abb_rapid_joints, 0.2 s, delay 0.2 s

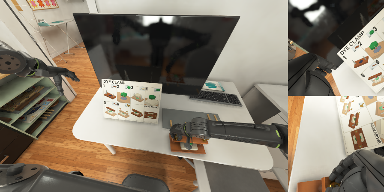R joints 83 53 -116 127 51 -46 35, 370 -127 99, -12 -17 -98, 58 79 -21, 13, tips 12 25 104, 18 49 105, 3 53 105, -11 54 102, -23 51 92. L joints 32 118 -26 125 99 -50 26, 403 402 382, 0 0 -100, -100 0 0, 81, tips 13 10 103, 18 -89 104, 3 -90 105, -11 -90 102, -24 -88 86. Torso joints 741. Base. Camera 132 15 663, 69 12 -72, 17 -99 0
T_ROB_R: MoveAbsJ [82.8,52.8,-116.2,127.3,50.7,-46.4,34.7], vmax, fine, tool0;
T_ROB_R: g_MoveTo 13.0;
T_ROB_R: Set_thumb [12.2,25.2,104.5];
T_ROB_R: Set_index [17.6,49.0,105.1];
T_ROB_R: Set_middle [3.2,52.7,105.2];
T_ROB_R: Set_ring [-10.6,53.7,102.2];
T_ROB_R: Set_little [-22.9,50.9,91.6];
T_ROB_L: MoveAbsJ [32.0,118.2,-25.9,124.9,99.3,-49.6,26.1], vmax, fine, tool0;
T_ROB_L: g_MoveTo 80.6;
T_ROB_L: Set_thumb [12.6,10.4,103.3];
T_ROB_L: Set_index [17.7,-89.0,104.3];
T_ROB_L: Set_middle [3.4,-89.5,105.2];
T_ROB_L: Set_ring [-10.6,-90.1,102.1];
T_ROB_L: Set_little [-23.7,-87.9,85.7];
Set_torso [741.4];
Set_base [0.0,0.0,0.0];

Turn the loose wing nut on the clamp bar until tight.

T_ROB_R: MoveAbsJ [75.1,51.4,-109.6,129.2,38.5,-60.0,64.3], vmax, fine, tool0;
T_ROB_R: g_MoveTo 0.0;
T_ROB_R: Set_thumb [18.2,63.4,83.4];
T_ROB_R: Set_index [16.5,31.8,96.2];
T_ROB_R: Set_middle [4.1,40.5,100.4];
T_ROB_R: Set_ring [-10.5,49.0,100.9];
T_ROB_R: Set_little [-22.9,47.7,91.6];
T_ROB_L: MoveAbsJ [31.8,118.1,-25.7,124.8,99.2,-49.6,26.1], vmax, fine, tool0;
Set_base [-0.1,0.0,0.0];
